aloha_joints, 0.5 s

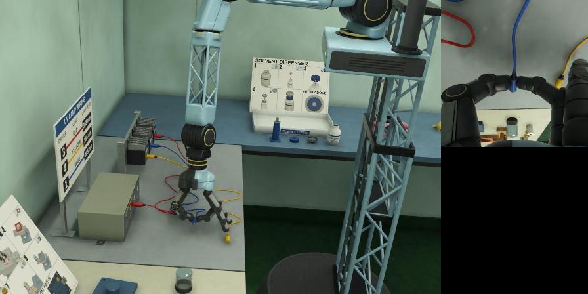R joints -26 79 15 94 -36 4 -120, 521 436 39, -5 21 -98, -100 -7 3, 5, tips 0 -17 156, 30 104 173, 0 12 159, -30 99 175. Torso joints 855. Camera 289 1747 898, 12 -91 -41, -99 -15 6
[-0.455, 1.383, 0.260, 1.642, -0.620, 0.077, -2.097, 0.03, 0.000, -0.017, 0.156, 0.030, 0.104, 0.173, 0.000, 0.012, 0.159, -0.030, 0.099, 0.175, 0.855]

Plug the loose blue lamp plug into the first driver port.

[-0.339, 1.388, 0.343, 1.651, -0.510, 0.002, -1.969, 0.00, 0.000, -0.002, 0.148, 0.030, 0.107, 0.171, 0.000, -0.012, 0.143, -0.030, 0.097, 0.176, 0.855]
